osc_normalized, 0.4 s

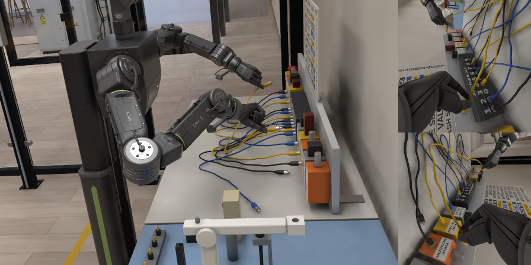R 487 -152 170, 74 -13 -66, 19 98 3, 0, tips 10 32 105, 13 46 106, 6 37 55, -8 35 49, -18 35 44. L 480 291 174, 71 25 -66, -36 93 -3, 0, tips 11 -33 105, 13 -48 106, 6 -37 54, -8 -36 49, -18 -34 44. Base. Camera 490 -1490 721, -14 92 -38, 99 11 -10

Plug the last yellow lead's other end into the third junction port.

[-0.001, 0.033, 0.016, 0.000, 0.000, 0.000, 1.00, 0.000, 0.000, 0.000, 0.000, 0.000, 0.000, 0.000, 0.000, 0.000, 0.000, 0.000, 0.000, 0.000, 0.000, 0.000, 0.000, 0.203, 0.007, -0.002, -0.013, -0.010, 1.00, 0.000, 0.000, 0.000, 0.000, 0.000, 0.000, 0.000, 0.000, 0.000, 0.000, 0.000, 0.000, 0.000, 0.000, 0.000, 0.000, 0.000, 0.000]
